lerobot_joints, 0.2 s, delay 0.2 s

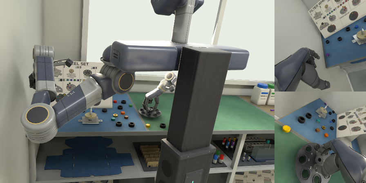R joints 55 44 -59 82 71 -88 -62, 485 -223 41, 0 0 -100, 29 96 0, 24, tips 15 25 124, 24 64 126, 6 65 125, -10 40 63, -21 39 57. L joints 103 70 -66 115 77 -83 5, 373 420 217, 0 0 -100, -100 0 0, 54, tips 15 1 124, 15 -94 125, 6 -43 75, -10 -40 66, -21 -39 59. Torso joints 612. Base. Camera -666 556 613, 82 -48 -32, -47 -88 11
{"right_j1.pos": 54.7, "right_j2.pos": 43.6, "right_j3.pos": -59.3, "right_j4.pos": 82.3, "right_j5.pos": 71.1, "right_j6.pos": -88.1, "right_j7.pos": -62.0, "right_grip.pos": 25, "right_thumb_x.pos": 15.0, "right_thumb_y.pos": 25.2, "right_thumb_z.pos": 124.2, "right_index_x.pos": 24.2, "right_index_y.pos": 64.0, "right_index_z.pos": 125.6, "right_middle_x.pos": 6.0, "right_middle_y.pos": 64.9, "right_middle_z.pos": 125.3, "right_ring_x.pos": -9.6, "right_ring_y.pos": 39.6, "right_ring_z.pos": 63.0, "right_little_x.pos": -21.0, "right_little_y.pos": 39.4, "right_little_z.pos": 56.7, "left_j1.pos": 102.7, "left_j2.pos": 70.4, "left_j3.pos": -65.7, "left_j4.pos": 115.0, "left_j5.pos": 77.2, "left_j6.pos": -82.7, "left_j7.pos": 5.1, "left_grip.pos": 57, "left_thumb_x.pos": 14.9, "left_thumb_y.pos": 0.8, "left_thumb_z.pos": 124.5, "left_index_x.pos": 14.6, "left_index_y.pos": -93.9, "left_index_z.pos": 125.5, "left_middle_x.pos": 6.0, "left_middle_y.pos": -43.3, "left_middle_z.pos": 74.6, "left_ring_x.pos": -9.9, "left_ring_y.pos": -40.0, "left_ring_z.pos": 66.1, "left_little_x.pos": -21.2, "left_little_y.pos": -39.3, "left_little_z.pos": 59.4, "t1.pos": 612.0, "forward.pos": 0.0, "left.pos": 0.0, "turn_left.pos": 0.0}

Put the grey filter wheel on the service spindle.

{"right_j1.pos": 50.0, "right_j2.pos": 43.0, "right_j3.pos": -58.3, "right_j4.pos": 101.0, "right_j5.pos": 56.5, "right_j6.pos": -85.5, "right_j7.pos": -21.3, "right_grip.pos": 10, "right_thumb_x.pos": 18.1, "right_thumb_y.pos": 47.7, "right_thumb_z.pos": 117.0, "right_index_x.pos": 22.0, "right_index_y.pos": 52.2, "right_index_z.pos": 121.7, "right_middle_x.pos": 6.1, "right_middle_y.pos": 55.0, "right_middle_z.pos": 121.0, "right_ring_x.pos": -9.6, "right_ring_y.pos": 39.7, "right_ring_z.pos": 58.1, "right_little_x.pos": -20.9, "right_little_y.pos": 39.7, "right_little_z.pos": 54.2, "left_j1.pos": 102.7, "left_j2.pos": 70.3, "left_j3.pos": -65.8, "left_j4.pos": 115.0, "left_j5.pos": 77.1, "left_j6.pos": -82.7, "left_j7.pos": 5.0, "left_grip.pos": 57, "left_thumb_x.pos": 15.0, "left_thumb_y.pos": 1.4, "left_thumb_z.pos": 124.4, "left_index_x.pos": 14.6, "left_index_y.pos": -94.1, "left_index_z.pos": 125.5, "left_middle_x.pos": 6.0, "left_middle_y.pos": -43.5, "left_middle_z.pos": 74.1, "left_ring_x.pos": -9.9, "left_ring_y.pos": -39.9, "left_ring_z.pos": 66.1, "left_little_x.pos": -20.9, "left_little_y.pos": -39.3, "left_little_z.pos": 59.4, "t1.pos": 612.3, "forward.pos": 0.1, "left.pos": 0.0, "turn_left.pos": 0.0}
